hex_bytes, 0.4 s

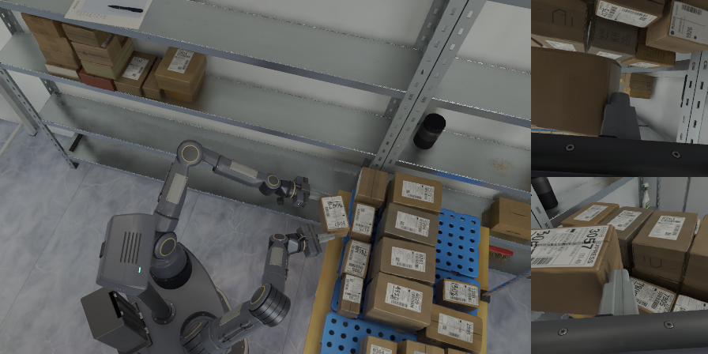R 274 1465 565, 89 34 30, 30 6 -95, 0. L 256 1465 726, 94 34 -5, 4 6 100, 0. Base. Camera 2583, 2 87 49, 100 -2 0

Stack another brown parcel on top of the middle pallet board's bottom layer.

7F0B0D9805AB83C8DCFF37965D6BE6A528228C6FEF800800800
